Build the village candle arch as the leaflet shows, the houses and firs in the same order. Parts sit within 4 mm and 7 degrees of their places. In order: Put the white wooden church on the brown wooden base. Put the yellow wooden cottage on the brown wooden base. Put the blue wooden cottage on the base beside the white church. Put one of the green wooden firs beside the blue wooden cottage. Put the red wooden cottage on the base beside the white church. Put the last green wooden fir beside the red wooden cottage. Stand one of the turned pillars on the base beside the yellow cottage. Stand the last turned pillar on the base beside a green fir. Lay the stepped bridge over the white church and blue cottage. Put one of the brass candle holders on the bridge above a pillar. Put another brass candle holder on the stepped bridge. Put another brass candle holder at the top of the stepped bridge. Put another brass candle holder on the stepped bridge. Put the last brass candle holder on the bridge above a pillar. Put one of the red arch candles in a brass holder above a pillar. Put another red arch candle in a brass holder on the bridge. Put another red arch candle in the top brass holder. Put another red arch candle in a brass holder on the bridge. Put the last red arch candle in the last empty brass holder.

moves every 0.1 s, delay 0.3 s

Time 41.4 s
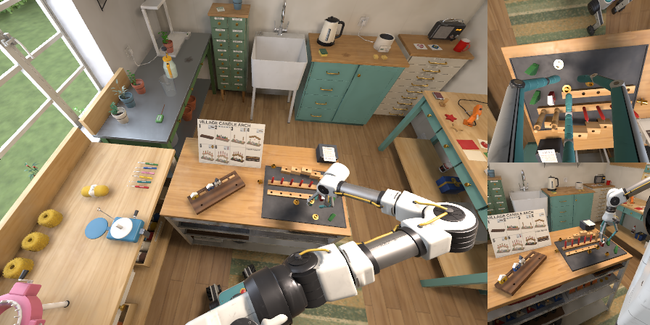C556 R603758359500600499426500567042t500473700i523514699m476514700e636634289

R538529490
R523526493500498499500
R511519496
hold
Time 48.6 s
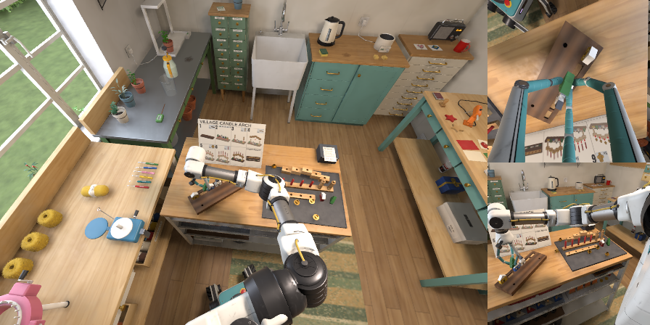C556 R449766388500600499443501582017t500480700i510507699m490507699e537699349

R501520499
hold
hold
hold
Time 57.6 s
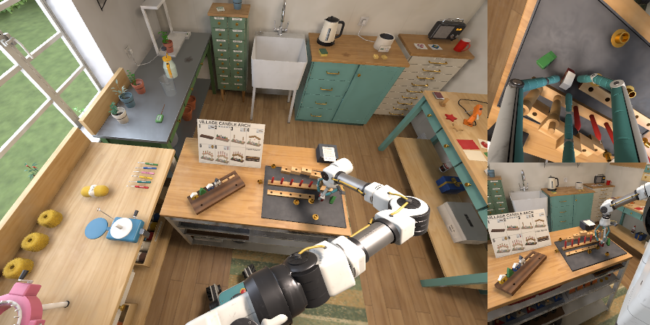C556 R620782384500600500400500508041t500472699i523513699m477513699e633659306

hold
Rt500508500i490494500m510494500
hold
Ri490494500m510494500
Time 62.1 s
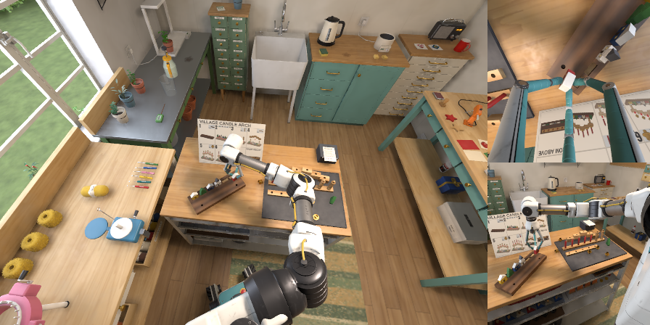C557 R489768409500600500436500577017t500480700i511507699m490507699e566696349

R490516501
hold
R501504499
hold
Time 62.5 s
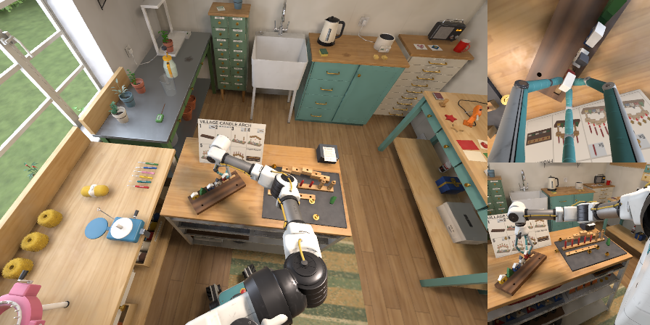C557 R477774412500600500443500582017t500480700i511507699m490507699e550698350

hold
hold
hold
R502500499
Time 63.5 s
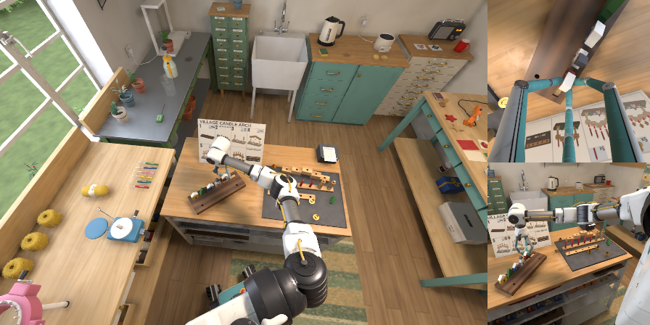C557 R476775411500600500444500583017t500480700i511507699m490507699e549699350

hold
R501503500499500500500
R501505500497500500500
R500507500
R501507500497500500500
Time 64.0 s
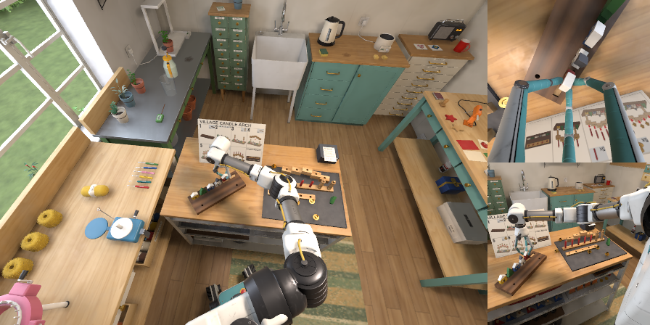C557 R477775412500600500444500583017t500480700i511507699m490507699e548699350

R501508499
R502508499
R502508498
R502508498
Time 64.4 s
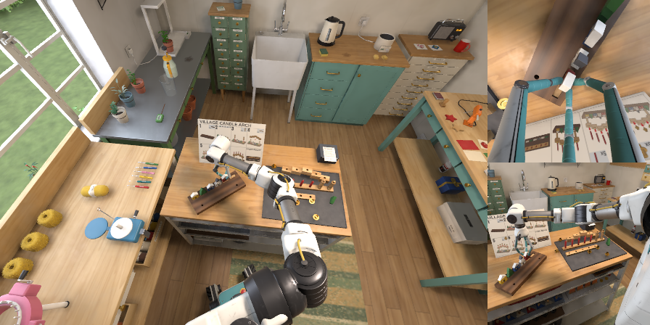C557 R476777412500600497444503583017t500480700i511507699m490507699e546699350

hold
hold
hold
hold
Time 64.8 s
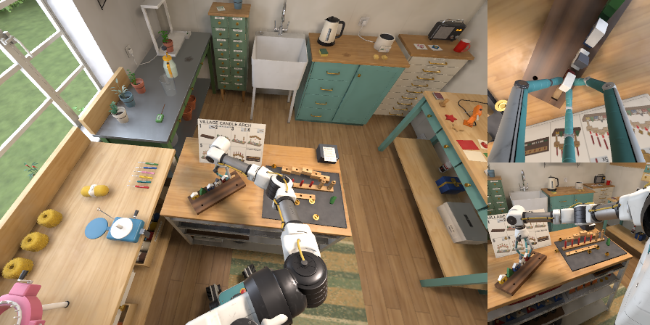C557 R476779412500600496444504583017t500480700i511507699m490507699e545699350

Rt500501500i501500500m499500501
Rt500501500i501500500m500500501
Rt500499500m499500500
R501500499t500499500i501500500m499500499
R501494499t500498500i502501500m498501499
R502485499500501500500t500498500i503501500m497501500
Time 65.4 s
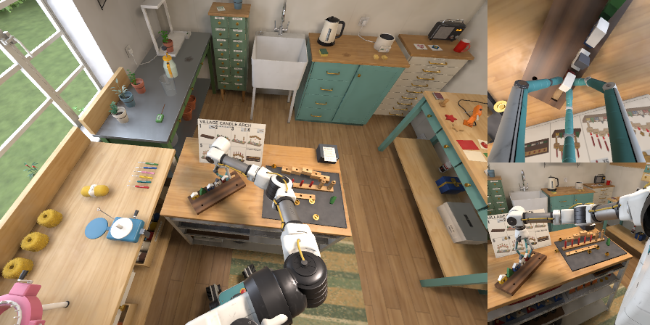C556 R476780412500600496444504583019t500479700i511508699m489508699e545700350

R507473498501504500500t500493500i510505500m491505501e500487507
R514465496501508500500i511505500m490505501
R529466493501514499500t500497499m491504500
R542472490500520499500m495502500
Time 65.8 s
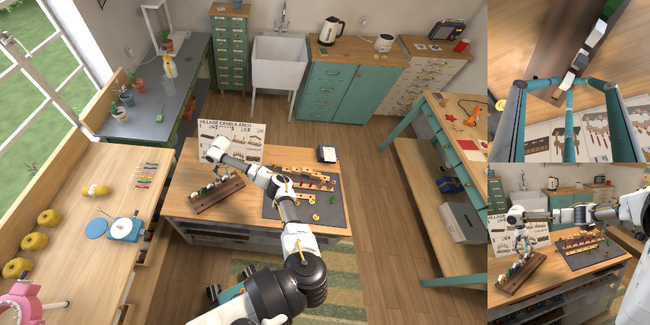C557 R476778412500600496444504583024t500476700i514509699m487509699e545699350

R553481487500524499500t500501500
R559487486500526500500
R561491486500526499500
R561493486500526499500
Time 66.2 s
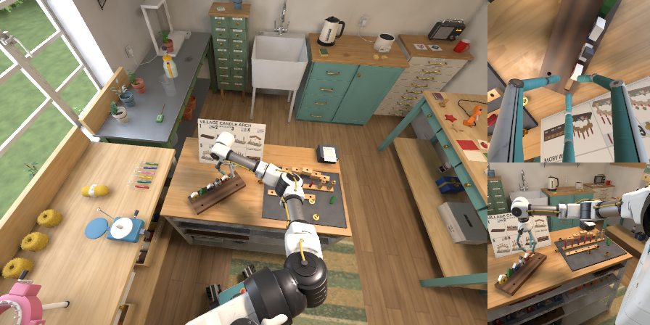C556 R485767410501600497458503591042t500472699i524513699m477514699e555697351

R561495487500526499500
R561496486500526499500e545495486
R561497486500527500500
R561497486500527500500
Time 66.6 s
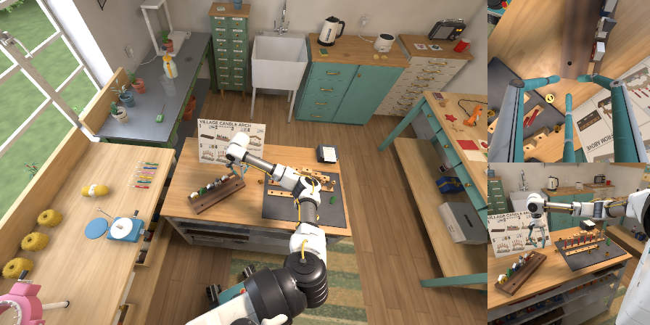C556 R503764406501600498485503599042t500472700i524513699m476514699e572698347

R561498486500526500500
R561499486500526499500
R561499486500526499500
R561499487500526499500
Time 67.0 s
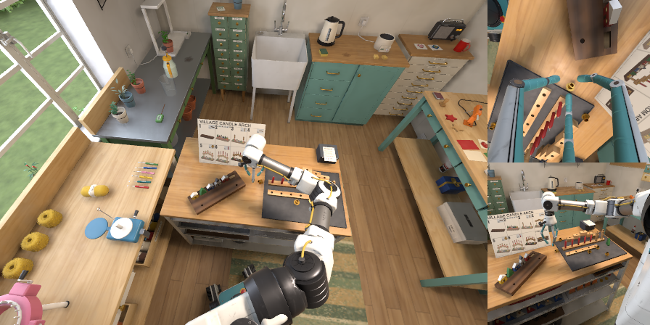C556 R522763402500600498514502599042t500472700i524513699m476514699e589696341

R561499487500526499500
R561500486500526500500
R561500486500527500500
R561501486500526500500
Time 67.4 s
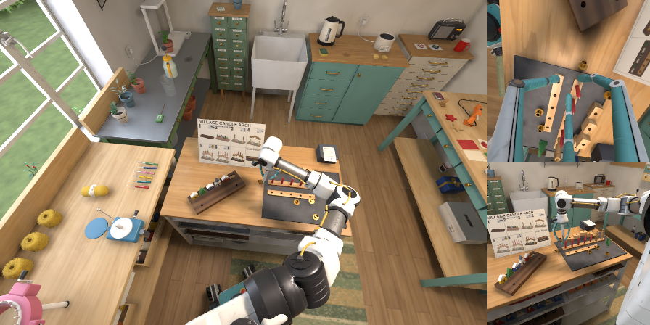C556 R540762398501600498542501591042t500472700i524513699m476514699e604692333

R561500487500526499500
R561501487500526499500
R561501487500526499500
R561502486500527500500
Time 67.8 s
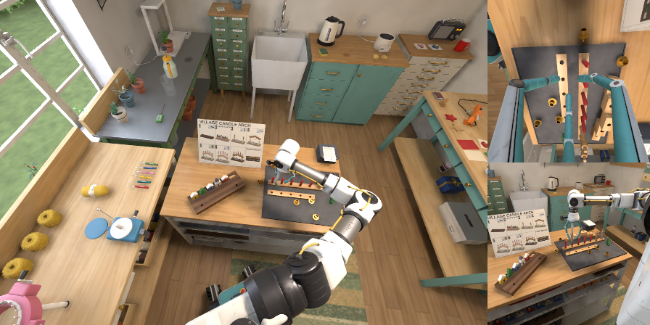C556 R556762395500600498563501578042t500472700i524513699m476514699e617684324

R561501486501527500500
R561502486501526500500
R561502486501526500500
R561503486500526500500
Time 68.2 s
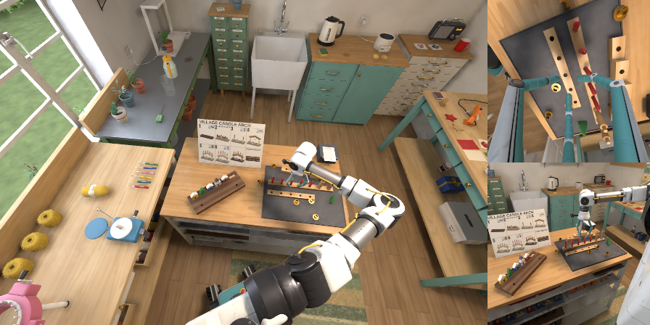C556 R575762391501600498582501557042t500472700i524513699m476514699e627673315

R561503486500526500500
R561504486500526499500
R561504486501526499500
R560506486501526499500
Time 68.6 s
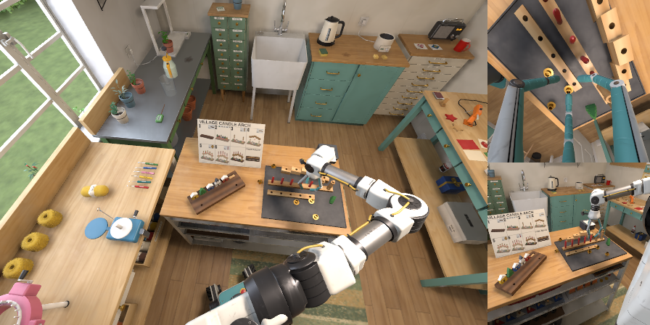C556 R596763387500600498596500527042t500472700i524513699m476514699e632659308

R560507486501526500500e503488491
R560508486500526500500
R558511487500526500500
R553514488500524500500
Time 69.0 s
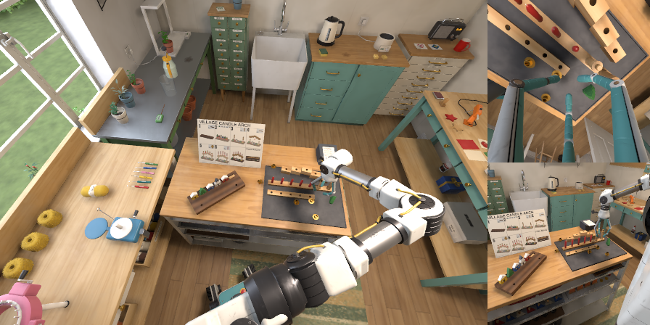C556 R615764383500600499600500499042t500472700i524513699m476514699e634648303

R541516490501520500500
R529517493501515499500
R516513495
R508508497500505499500
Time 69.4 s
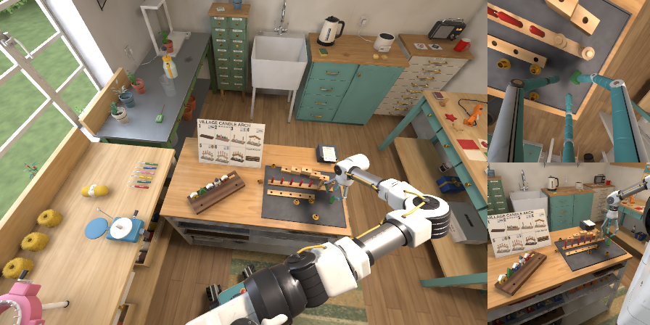C556 R630767379500600499597500474042t500472700i524513699m476514699e634645301

hold
hold
hold
hold
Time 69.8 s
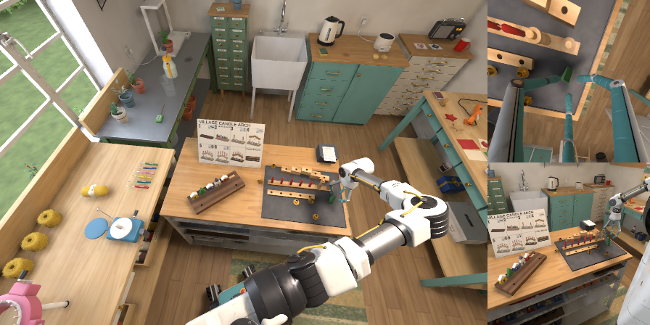C556 R638771378500600500592500462042t500472700i524513699m476514699e634646301

hold
hold
R498501499
hold
R498501499
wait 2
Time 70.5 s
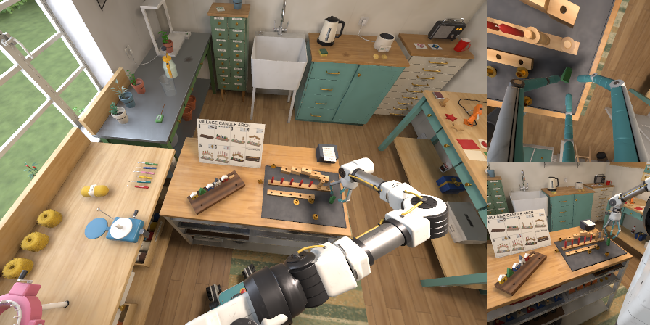C556 R638771378500600499592499461042t500472700i524513699m476514699e634646301

hold
R501509498500499501500
R502518497501499501500
R502531497
R502538497
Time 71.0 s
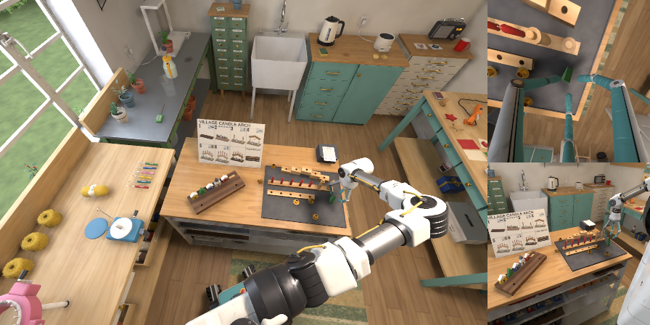C556 R637771378500600499592499461042t500472700i524513699m476514699e634646301

R501537498
R500531498
R500520499
R500511498
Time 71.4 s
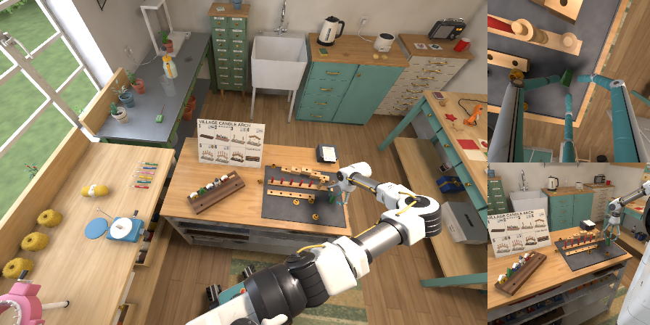C556 R638780377499600500592501461042t500472700i524513699m476514699e634650303

hold
hold
hold
Rt500508500i490494500m510494500
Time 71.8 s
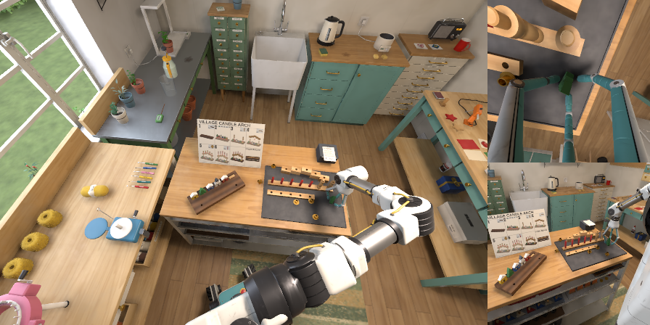C556 R638786377499600500592501461042t500472700i524513699m476514699e633655305

Rm510494501
Ri489494500m510494500
Rm505497500
Ri496498500m504497500
Rt500503499i496497499m505496499
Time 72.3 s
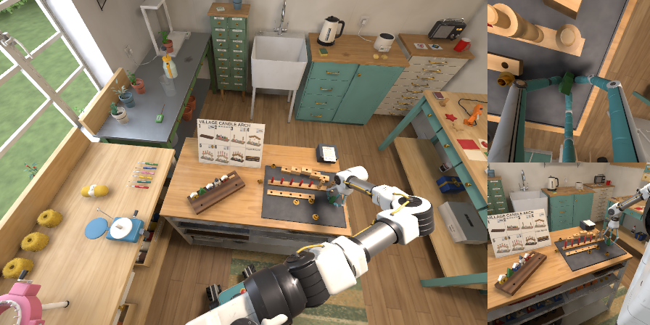C556 R638787377500600500592501462027t500479700i516509700m484510700e633655305

Rt500504498i496496499m506496498
Rt500506498i496496499m505496498
Rt500507498i497496499m503496498
Ri499496499m501496499
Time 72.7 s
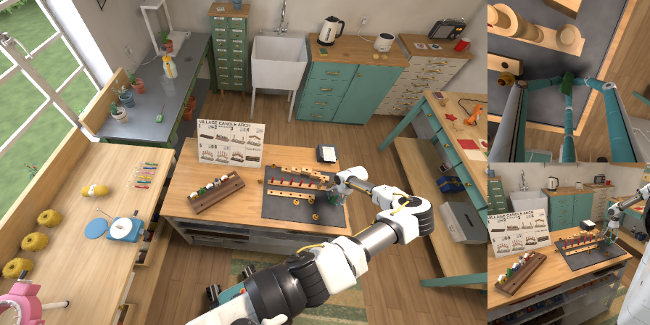C556 R638787377500600500592500462019t500479700i511507700m489507700e633655305

Rt500508499i500496499m499496499
hold
hold
hold
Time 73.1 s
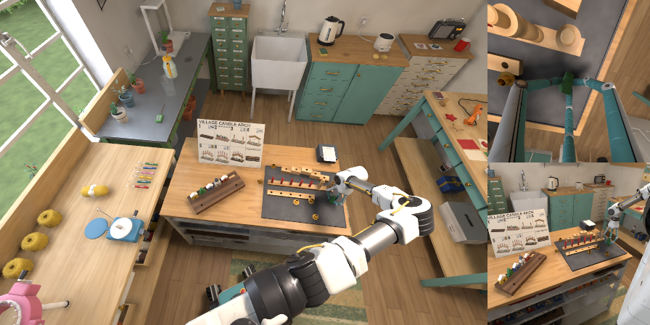C556 R638787377500600500592500462016t500479699i510506700m491506699e633655305

R500494499500498500500
R498486500500496500500
R491475502500490500500
R481468504500485500500
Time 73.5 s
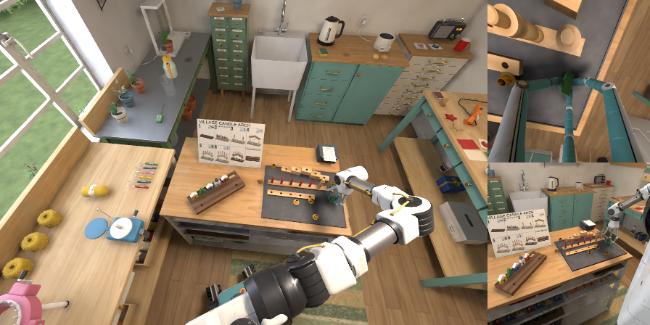C556 R638787377500600500592501462017t500480700i510507700m490507699e633655305

R469466507500479500500
R459470510500477500500
R452475512500475500500
R448480514500475500500
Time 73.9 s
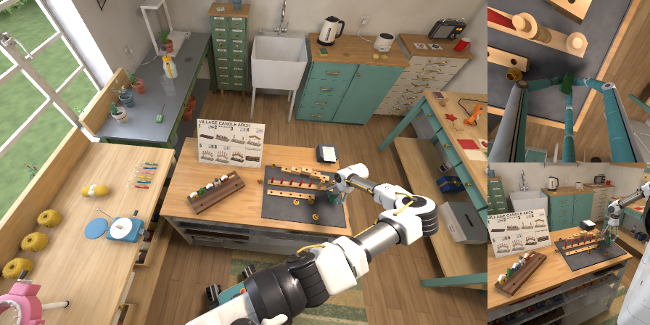C556 R635781378500600500595500469017t500480700i510507700m490507699e634651303

R445484514500474500500
R445488513500474500500
R444490514500474500500
R444492514500475500500
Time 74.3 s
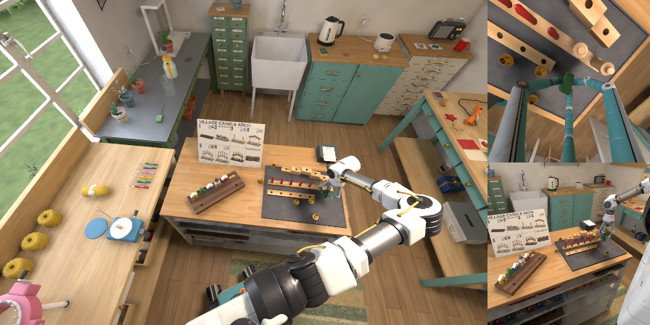C556 R622772382500600500600500495017t500480700i510507700m490507699e634649303

R444493514500475501500
R444494514500475501500
R444495514501474501500
R444495515501474500500
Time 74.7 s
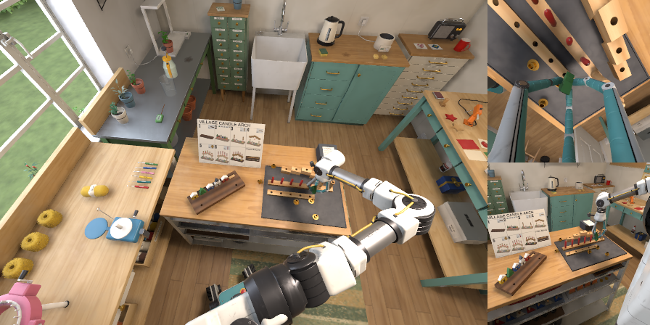C556 R606768386500600500598500520017t500480700i510507700m490507699e633656306

R444497514501474500500
R444497515500475500500
R444498514500475500500
R444498515500475500500e466540532
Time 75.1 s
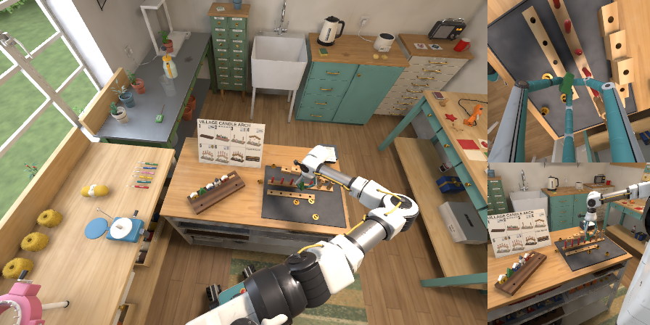C556 R586766391500600500587500549017t500480700i510507700m490507699e629666312

R443498515501474500500
R443499514501474500500
R444500514501474500500
R444500514500475500500
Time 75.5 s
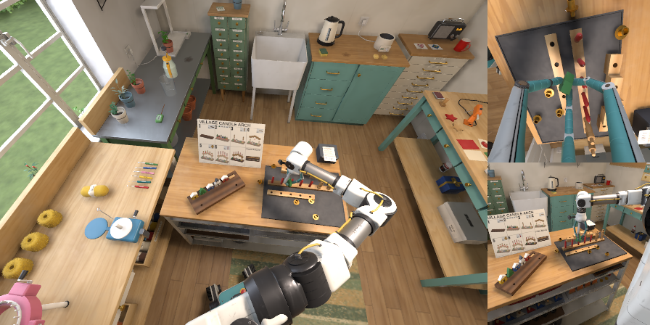C556 R569765396500600500570500571017t500480700i510507700m490507699e622679319

R444501515500475500500
R444501515500475500500
R444501515501474500500
R445502514501474500500
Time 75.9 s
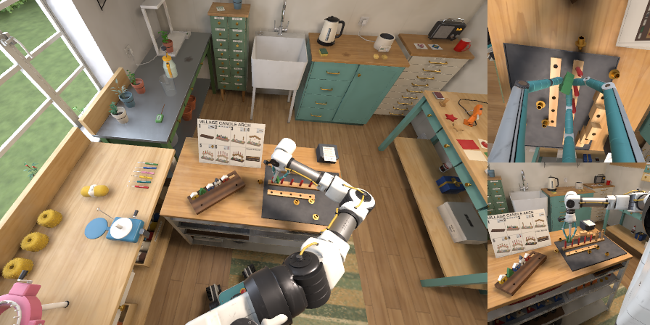C556 R551765401500600500547500588017t500480700i510507700m490507699e611688328

R445502514501474500500
R445504514500475500500
R445504515500475500500
R444505515500475500500
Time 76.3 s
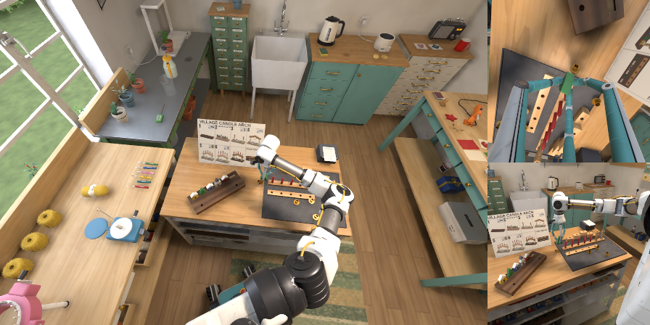C557 R533765406500600500521500598017t500480700i510507700m490507699e598694337

R445506515501474500500e440500523
R445508514501474500500e439498521
R446511514501474500500
R447515513501475500500
